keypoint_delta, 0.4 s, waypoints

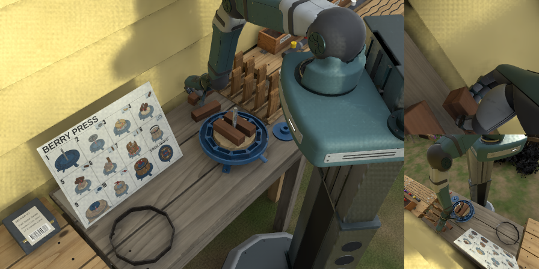R -31 1095 1237, 7 95 30, -74 -15 66, 30, tips 15 24 124, 21 68 125, 5 69 125. Base. Camera 1153, 0 73 68, 100 1 0

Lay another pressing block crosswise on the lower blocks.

R555399409488499508510503488t502520495i499486496m500494498 B500500500
